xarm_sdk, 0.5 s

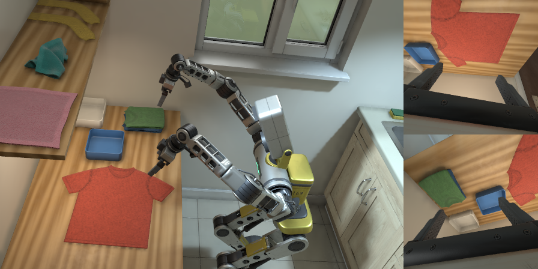R 554 -341 1084, 28 -4 -96, 14 99 0, 110. L 568 127 1105, 48 -13 -87, 26 97 -1, 110. Base. Camera 603 1259 2226, -13 -76 -64, -99 5 14
right.set_servo_cartesian([553.7, -341.3, 1084.1, -179.9, 16.4, 172.0])
right.set_gripper_position(850)
left.set_servo_cartesian([567.8, 127.1, 1104.9, -179.7, 29.5, 165.2])
left.set_gripper_position(850)
base.move(0.0, 0.0, 0.0)

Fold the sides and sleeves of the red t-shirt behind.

right.set_servo_cartesian([554.7, -341.3, 1083.3, -179.9, 16.3, 172.0])
left.set_servo_cartesian([568.8, 127.0, 1104.1, -179.6, 29.4, 165.3])
base.move(138.2, 0.0, 0.0)
